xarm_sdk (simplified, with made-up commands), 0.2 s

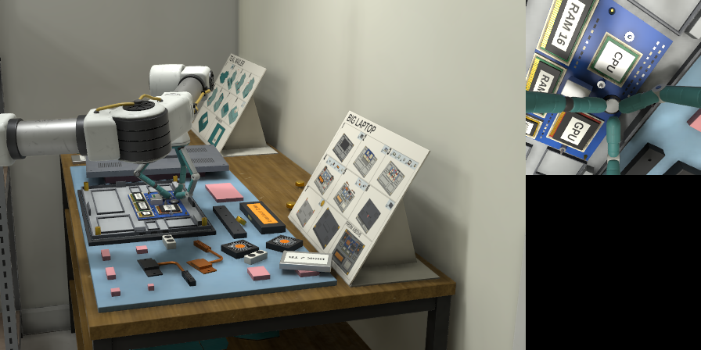R 590 -13 16, 3 -6 -100, 100 -2 3, 14, tips 0 -15 166, 11 7 165, -11 7 165. Base. Camera 255 -1649 553, 31 91 -27, 95 -32 1
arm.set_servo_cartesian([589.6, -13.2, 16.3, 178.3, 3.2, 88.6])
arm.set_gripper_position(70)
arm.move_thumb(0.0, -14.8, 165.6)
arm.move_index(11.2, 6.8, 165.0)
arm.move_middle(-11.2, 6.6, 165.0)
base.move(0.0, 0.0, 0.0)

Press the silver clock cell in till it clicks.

arm.set_servo_cartesian([597.0, -13.3, 18.6, 180.1, 0.4, 88.6])
arm.set_gripper_position(0)
arm.move_thumb(0.0, -9.0, 162.5)
arm.move_index(5.5, 3.1, 161.9)
arm.move_middle(-5.5, 3.0, 161.8)
